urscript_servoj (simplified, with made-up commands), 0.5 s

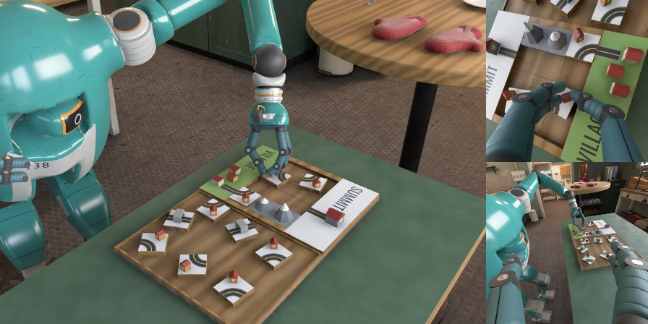R joints 55 56 18 120 128 -87 63, 384 -158 275, -10 94 -34, 99 9 -5, 126, tips 0 -75 146, 12 74 147, -12 74 147. L joints 95 118 -86 128 -79 37 -127, 438 358 44, 36 -30 -88, -87 -46 -20, 8, tips 0 13 145, 12 -10 146, -12 -14 147. Torso joints 364. Base. Camera 1112 -282 679, -64 53 -55, 64 77 1
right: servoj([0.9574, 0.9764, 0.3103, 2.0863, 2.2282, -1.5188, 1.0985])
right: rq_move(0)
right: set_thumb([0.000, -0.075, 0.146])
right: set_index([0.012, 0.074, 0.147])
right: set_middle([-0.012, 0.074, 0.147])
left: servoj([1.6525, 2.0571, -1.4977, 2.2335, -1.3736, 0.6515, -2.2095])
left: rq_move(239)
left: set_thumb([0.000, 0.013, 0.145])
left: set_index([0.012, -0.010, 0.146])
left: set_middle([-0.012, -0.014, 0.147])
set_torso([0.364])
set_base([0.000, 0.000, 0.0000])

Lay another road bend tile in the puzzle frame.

right: servoj([0.9578, 0.9761, 0.3096, 2.0853, 2.2279, -1.5191, 1.0979])
left: servoj([1.6856, 2.0622, -1.4408, 2.2199, -1.3239, 0.7282, -2.2063])
left: rq_move(255)
left: set_thumb([0.000, 0.011, 0.144])
left: set_index([0.012, -0.009, 0.145])
left: set_middle([-0.012, -0.009, 0.145])
